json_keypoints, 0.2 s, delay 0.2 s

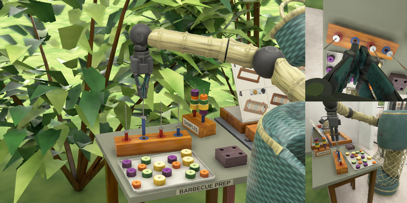R 833 219 242, -1 0 -100, -13 -99 0, 3. Camera -918 760 891, 89 -30 -35, -32 -95 -1
{"arm": {"points": [833.8, 219.5, 362.2, 834.3, 230.4, 242.1, 831.5, 208.0, 242.2]}}

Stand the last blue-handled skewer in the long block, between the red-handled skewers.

{"arm": {"points": [833.6, 219.0, 356.5, 834.3, 228.8, 236.5, 831.7, 208.9, 236.5]}}
